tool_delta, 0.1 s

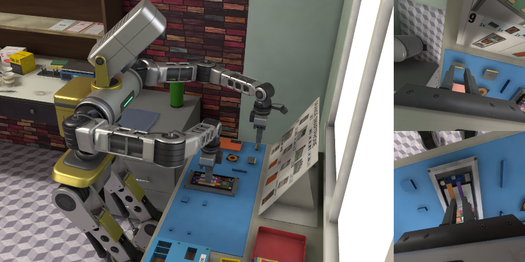R 62 964 1235, 0 100 0, 25 0 97, 14. L 270 940 1467, 0 100 0, -25 0 -97, 23. Base. Camera 994, 1 53 85, 100 -2 0

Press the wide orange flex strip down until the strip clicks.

R501499510500500500500 L500500500 B500500500
